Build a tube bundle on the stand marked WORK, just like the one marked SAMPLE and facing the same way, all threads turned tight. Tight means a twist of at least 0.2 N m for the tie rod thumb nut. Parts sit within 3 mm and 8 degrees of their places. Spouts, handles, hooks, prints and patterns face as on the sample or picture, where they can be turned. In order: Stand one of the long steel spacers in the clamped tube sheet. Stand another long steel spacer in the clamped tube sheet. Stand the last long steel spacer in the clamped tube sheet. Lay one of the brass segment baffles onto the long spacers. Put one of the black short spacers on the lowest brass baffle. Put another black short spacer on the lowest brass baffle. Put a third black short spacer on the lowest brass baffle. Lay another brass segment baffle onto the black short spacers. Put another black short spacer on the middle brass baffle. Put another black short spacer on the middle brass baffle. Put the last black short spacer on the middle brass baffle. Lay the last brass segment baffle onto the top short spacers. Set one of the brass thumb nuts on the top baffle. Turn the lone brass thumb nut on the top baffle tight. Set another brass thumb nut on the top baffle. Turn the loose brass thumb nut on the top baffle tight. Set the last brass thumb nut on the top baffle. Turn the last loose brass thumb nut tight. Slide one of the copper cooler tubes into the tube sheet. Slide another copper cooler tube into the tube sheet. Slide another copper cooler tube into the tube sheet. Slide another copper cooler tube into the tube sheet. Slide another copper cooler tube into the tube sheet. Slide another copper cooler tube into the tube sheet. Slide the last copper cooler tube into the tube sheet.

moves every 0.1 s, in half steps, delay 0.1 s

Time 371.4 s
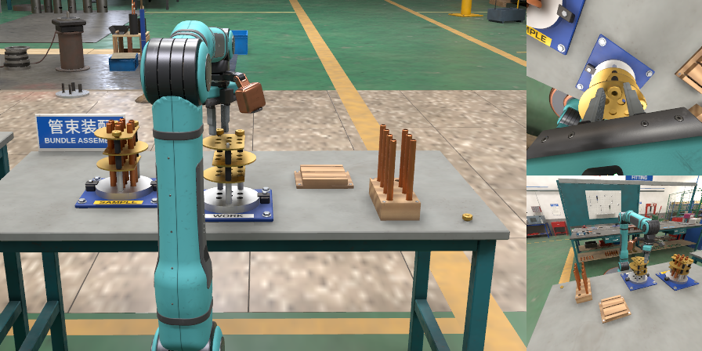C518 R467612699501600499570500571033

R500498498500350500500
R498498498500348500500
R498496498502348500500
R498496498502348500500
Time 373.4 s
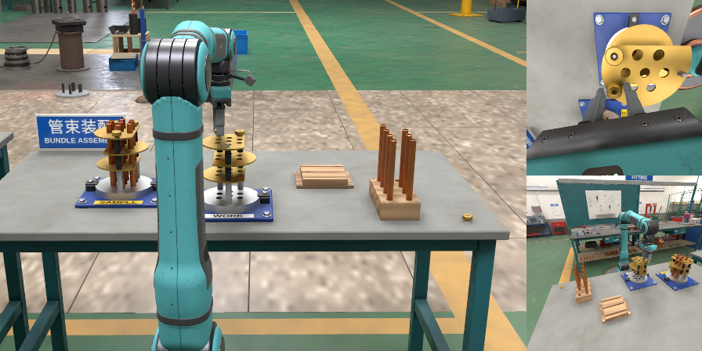C518 R467612699499600500533500406033

R498498498500348500500
R498498498500362498500
R498498498500404498500
hold
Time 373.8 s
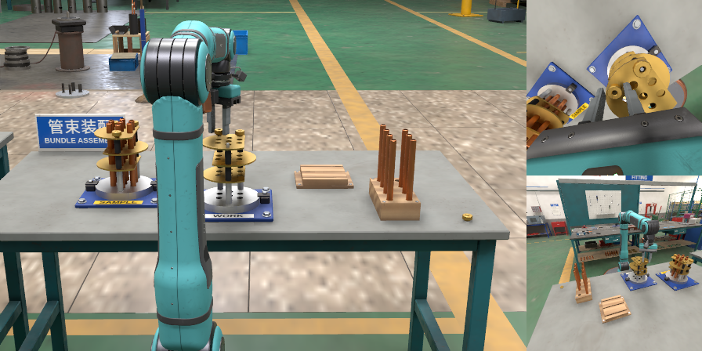C518 R467612699499600499587500451033

hold
R500496498500494500467
hold
hold
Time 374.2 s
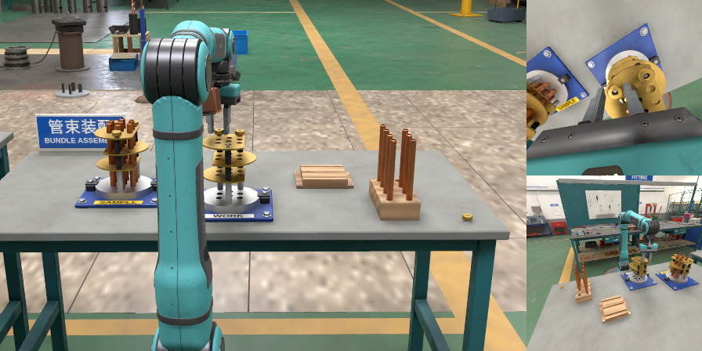C518 R467612699500600499596500472033

R498498498500500500500
R498498498500514500500
R498498498500554500500
R498498498500598500500
R498498498500630500500
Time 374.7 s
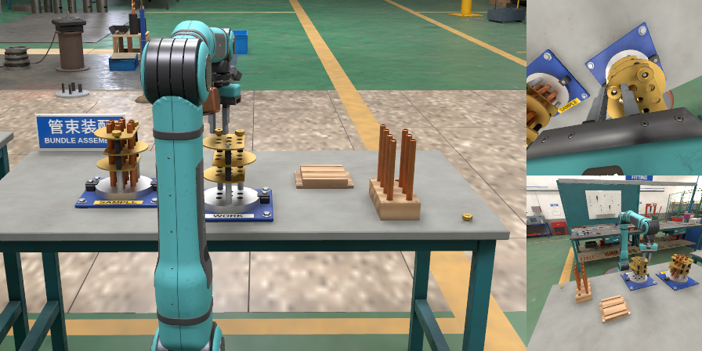C518 R467612699500600499595500468025

R498498498500644500500
R498498498500650500500
R498498498500652500500
R498498498500652500500
